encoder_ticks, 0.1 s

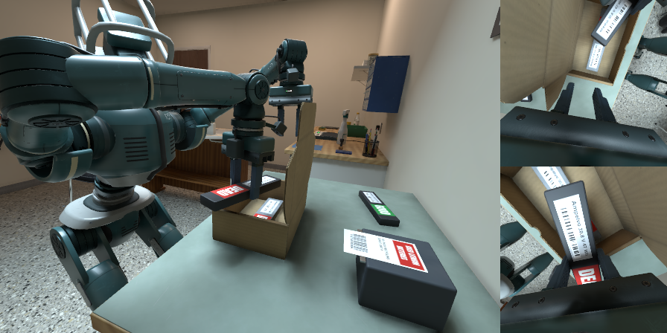R joints 113 21 -97 90 -69 92 -5, 452 -51 966, -1 -1 -100, 96 -30 -1, 48. L joints 129 34 -104 84 -59 93 -36, 483 151 1074, 8 -11 -99, -99 -8 -8, 36. Torso joints 274. Base. Camera 662 -469 1153, -41 87 -28, 90 44 4
3328,2283,944,3071,1266,3096,1995,48,3512,2431,859,3008,1379,3108,1640,36,274,0,0,2048

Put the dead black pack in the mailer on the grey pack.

3305,2191,965,2985,1252,3100,1869,38,3493,2420,867,2866,1385,3168,1532,33,274,0,0,2048
